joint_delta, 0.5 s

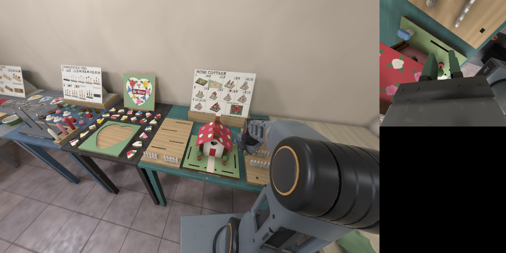R joints 18 0 125 -7 43 51, 412 -129 123, 18 -14 -97, -89 -45 -9, 26. Torso joints 414. Base. Camera 24 163 630, 75 -3 -66, -4 -100 0

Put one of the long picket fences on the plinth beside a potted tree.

R587613396550580688500
